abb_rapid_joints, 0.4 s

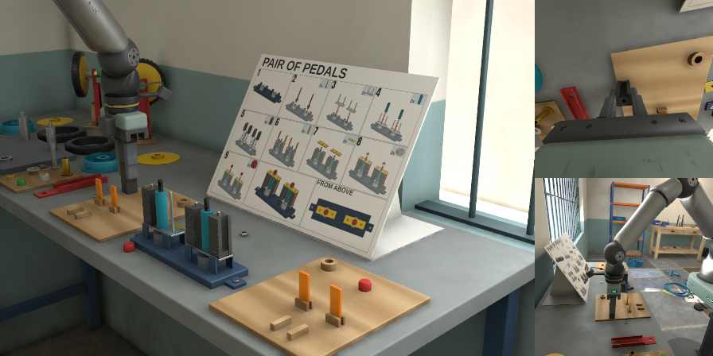R joints -4 44 10 96 -11 41 25, 579 114 813, 0 0 -100, -8 -100 0, 24. Torso joints 483. Camera -54 -1015 1196, 63 71 -30, 75 -67 -1
MoveAbsJ [-4.3,43.6,10.4,96.3,-10.8,41.0,24.5], vmax, fine, tool0;
g_MoveTo 23.7;
Set_torso [483.4];

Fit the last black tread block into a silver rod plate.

MoveAbsJ [-3.8,41.4,10.3,96.9,-9.9,42.5,25.3], vmax, fine, tool0;
g_MoveTo 0.3;
